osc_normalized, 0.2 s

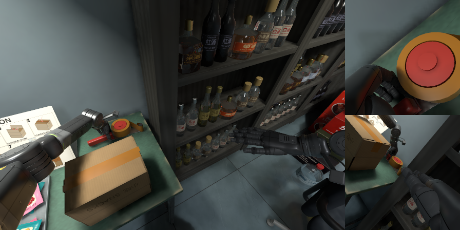R 358 -270 1007, 9 27 -96, 47 84 28, 30, tips 56 104 75, 27 144 97, 4 154 102, -17 145 98, -40 123 85. L 604 388 787, -16 -14 -98, -88 -44 20, 46, tips 15 -16 125, 21 -77 125, 4 -77 125, -12 -77 122, -27 -80 109. Base. Head 2 43. Camera 76 2 1466, 72 3 -69, 4 -100 0

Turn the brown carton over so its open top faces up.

[0.000, 0.000, 0.000, 0.000, 0.000, 0.000, 0.39, 0.000, 0.000, 0.000, 0.000, 0.000, 0.000, 0.000, 0.000, 0.000, 0.000, 0.000, 0.000, 0.000, 0.000, 0.000, -0.007, 0.005, 0.032, 0.001, 0.004, 0.002, 0.04, 0.000, 0.000, 0.000, 0.000, 0.000, 0.000, 0.000, 0.000, 0.000, 0.000, 0.000, 0.000, 0.000, 0.000, 0.000, 0.000, 0.000, 0.000, 0.000, 0.000]
